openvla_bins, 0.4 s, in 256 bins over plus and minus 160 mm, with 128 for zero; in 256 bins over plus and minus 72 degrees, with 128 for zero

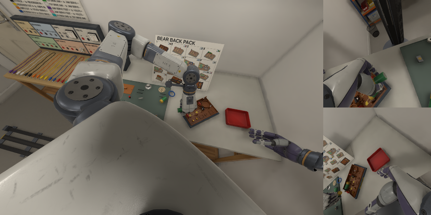R 418 129 486, -83 -13 54, 56 -20 81, 96, tips 15 -12 123, 21 106 124, 4 106 125, -13 107 122, -28 104 102. L 119 12 629, -5 27 96, -13 -96 26, 10, tips 16 -30 124, 16 -65 125, 6 -45 63, -10 -42 56, -22 -42 51. Base. Head 47 60. Camera 632, 0 -49 -87

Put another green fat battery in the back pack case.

128 128 128 128 128 128 255 128 128 128 128 128 128 128 128 128 128 128 128 128 128 128 192 99 140 141 112 107 0 128 128 128 128 128 128 128 128 128 128 128 128 128 128 128 128 128 128 128 128
